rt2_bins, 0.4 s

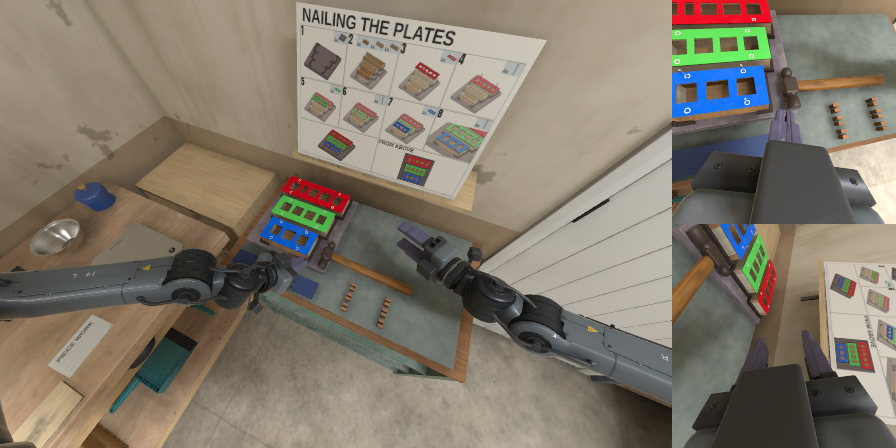R 526 -119 231, 70 67 -26, 19 18 97, 50. L 458 139 133, 58 -40 -71, -57 -82 0, 2. Base. Head 8 58. Camera 229 9 729, 53 7 -85, 14 -99 0

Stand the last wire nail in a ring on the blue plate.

0 128 128 128 128 128 128 120 165 194 129 127 126 143 255 128 128 128 128 128
